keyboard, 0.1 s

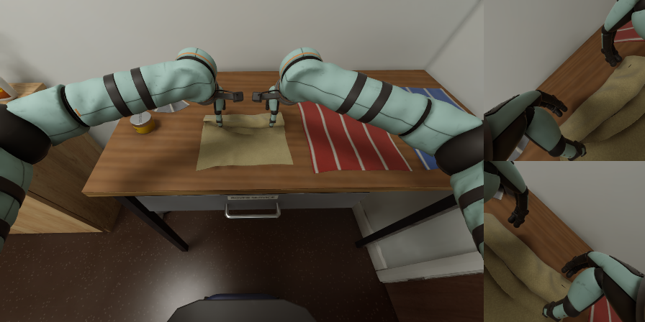R 82 361 427, -9 100 1, -1 -1 100, 57, tips 12 5 105, 17 74 105, 3 75 105. L -60 362 428, 9 100 1, 0 1 -100, 57, tips 12 -5 104, 18 -74 105, 3 -74 105. Base. Head 0 39. Camera 525, 0 81 59, 100 0 0

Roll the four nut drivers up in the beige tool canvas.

R> w1 k1 z8 thumb 0 -2 0 index 0 2 0 middle 0 2 0 L> w2 k1 z8 thumb 0 2 0 index 0 -2 0 middle 0 -2 0
